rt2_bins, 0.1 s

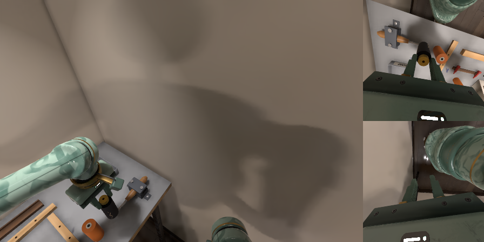R 214 -120 872, 1 0 -100, -94 34 -1, 33. L 368 210 992, 0 1 -100, -83 56 0, 32. Base. Camera 113 -7 1518, 74 -6 -66, -8 -100 0

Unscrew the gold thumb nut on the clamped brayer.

0 128 128 128 128 128 128 180 128 128 128 128 128 128 171 128 128 128
